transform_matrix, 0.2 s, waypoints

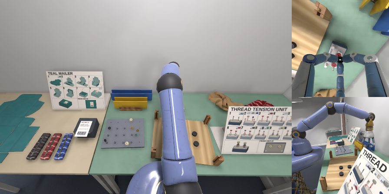R 605 -237 132, -1 0 -100, 90 -44 -1, 14, tips 0 -16 132, 13 7 132, -12 7 133. Base. Camera 18 125 789, 69 -22 -69, -31 -95 0
matrix: 0.436 0.900 -0.014 0.605 0.900 -0.436 -0.001 -0.237 -0.007 -0.012 -1.000 0.132; gripper: 0.014; thumb: 0.000 -0.016 0.132; index: 0.013 0.007 0.132; middle: -0.012 0.007 0.133
base: 0.000 0.000 0.000

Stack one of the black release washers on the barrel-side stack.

matrix: 0.437 0.899 -0.011 0.601 0.899 -0.437 -0.005 -0.269 -0.009 -0.008 -1.000 0.130; gripper: 0.000; thumb: 0.000 -0.013 0.130; index: 0.010 0.005 0.130; middle: -0.009 0.005 0.131
